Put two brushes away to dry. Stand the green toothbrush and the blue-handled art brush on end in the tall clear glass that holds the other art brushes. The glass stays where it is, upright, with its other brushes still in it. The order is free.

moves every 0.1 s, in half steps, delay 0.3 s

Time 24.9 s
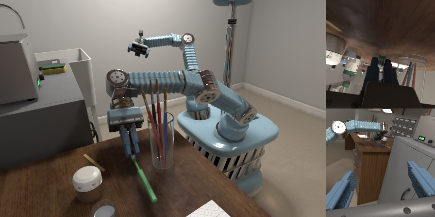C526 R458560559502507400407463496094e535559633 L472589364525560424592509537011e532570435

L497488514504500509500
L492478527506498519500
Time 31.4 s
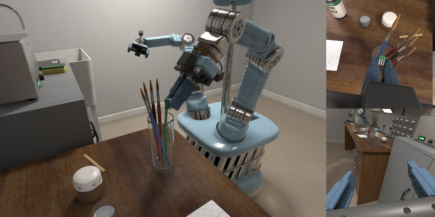C526 R458560559502507400407463496094e535559633 L498556364441572463451505587011e584544439

hold
L503496501500500500513
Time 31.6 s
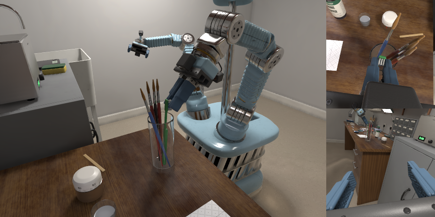C526 R458560559502507400407463496094e535559633 L498557364441572463451505587011e584544440

hold
hold
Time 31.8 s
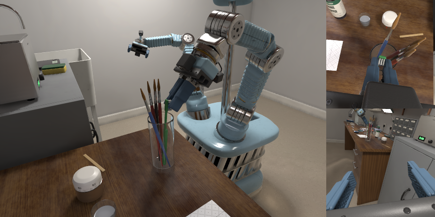C526 R458560559502507400407463496094e535559633 L498557364441572463451505587011e584544440

hold
hold
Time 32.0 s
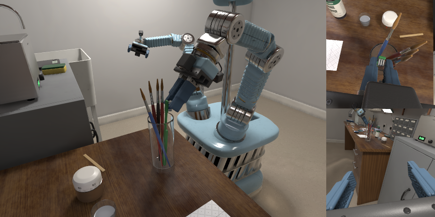C526 R458560559502507400407463496094e535559633 L498556364441572463451505587024e584544440

L506494504
L512488508
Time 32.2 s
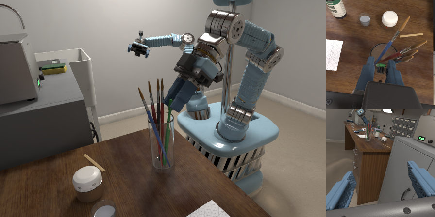C526 R458560559502507400407463496094e535559633 L498556364441572463451505587024e584544440

L523478514
L531470517
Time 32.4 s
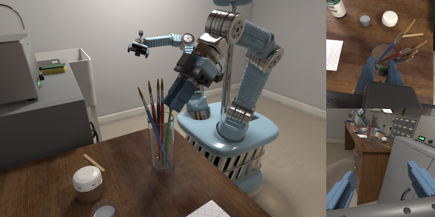C526 R458560559502507400407463496094e535559633 L498556364441572463451505587024e584544440

L536464522
L539464524
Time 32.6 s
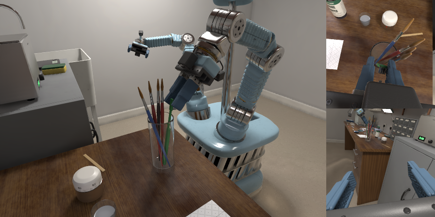C526 R458560559502507400407463496094e535559633 L500555366441572463451505587024e586543441

L550464530
L562468536500500500540
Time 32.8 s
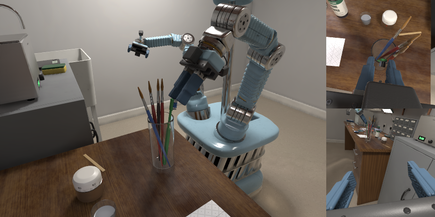C526 R458560559502507400407463496094e535559633 L505550368441572463451505587024e587542443

L572470545500500500540
L573476547500500500540
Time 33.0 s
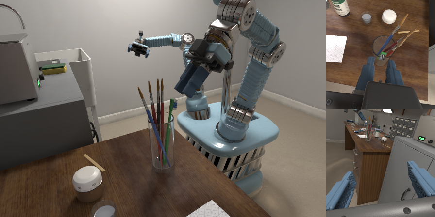C526 R458560559502507400407463496094e535559633 L508548370441572463451505587024e590541447

L562482536502500499540e525486557
L543488525502500499537e513492540
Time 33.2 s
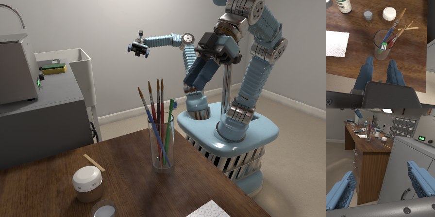C526 R458560559502507400407463496094e535559633 L515545375441571463451505587043e594539453

L523494512
hold
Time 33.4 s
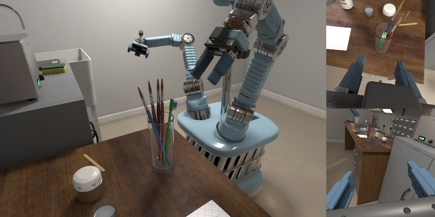C526 R458560559502507400407463496094e535559633 L522543379440571463451505587071e598537460

L503498501
hold
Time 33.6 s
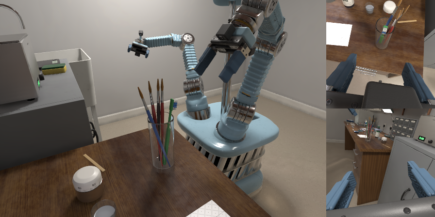C526 R458560559502507400407463496094e535559633 L525543380441571463451505587094e598537462

hold
hold
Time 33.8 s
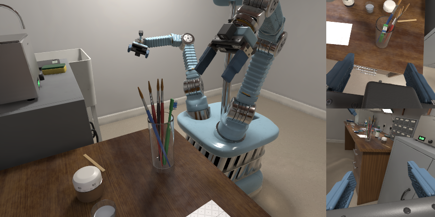C526 R458560559502507400407463496094e535559633 L525543380441572463451505587094e598537462

hold
hold
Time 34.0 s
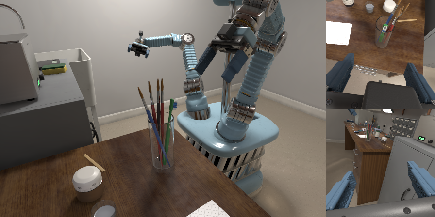C526 R458560559502507400407463496094e535559633 L525543381441572463451505587094e598537462

hold
hold
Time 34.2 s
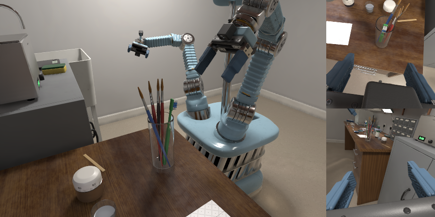C526 R458560559502507400407463496094e535559633 L525543381441572463451505587094e598537462

hold
hold
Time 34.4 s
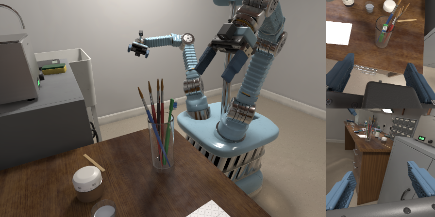C526 R458560559502507400407463496094e535559633 L525543381441572463451505587094e598537462

done
